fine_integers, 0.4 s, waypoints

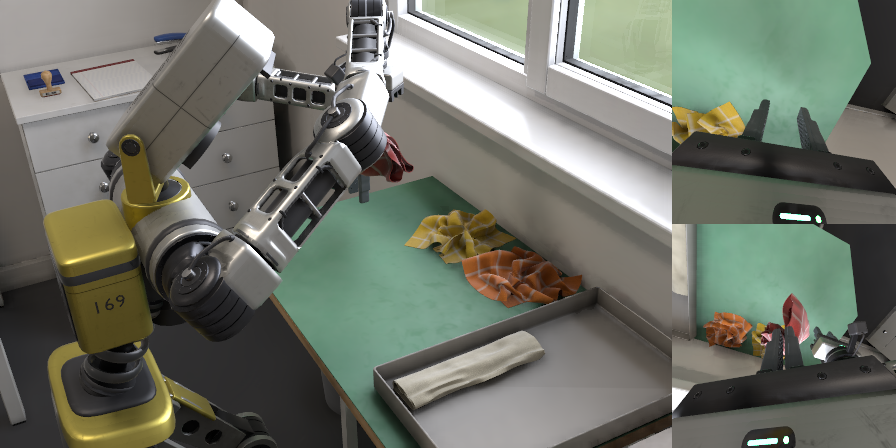R 449 83 300, 0 0 -100, -56 83 0, 5. L 499 243 92, 0 0 -100, 1 100 0, 40. Base. Camera -151 -1078 875, 35 79 -50, 90 -44 -5
44874,8274,30004,9260,-29980,32,487,49931,24272,9207,88,31409,-21,3975,0,0,0

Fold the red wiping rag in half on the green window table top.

44225,7960,28308,10687,-29503,34,678,49953,24280,9193,89,31406,-21,3975,-1,1,-3
